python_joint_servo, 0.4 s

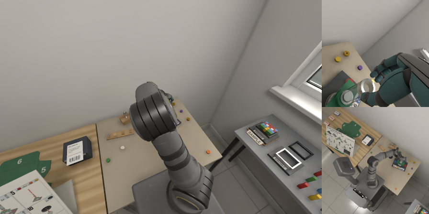R joints -40 27 -48 110 -26 41 92, 487 -113 182, 4 -2 -100, 25 -97 3, 31, tips 12 17 104, 18 61 105, 3 61 105. Torso joints 578. Base. Camera 12 127 749, 62 -27 -74, -40 -92 0
arm.servo_j([-0.689, 0.467, -0.833, 1.912, -0.459, 0.713, 1.603])
arm.gripper.move(0.031)
arm.move_thumb(0.012, 0.017, 0.104)
arm.move_index(0.018, 0.061, 0.105)
arm.move_middle(0.003, 0.061, 0.105)
torso.move(0.578)
base.move(0.000, 0.000, 0.000)

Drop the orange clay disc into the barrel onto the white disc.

arm.servo_j([-0.734, 0.404, -0.888, 1.982, -0.505, 0.725, 1.643])
arm.move_thumb(0.012, 0.017, 0.105)
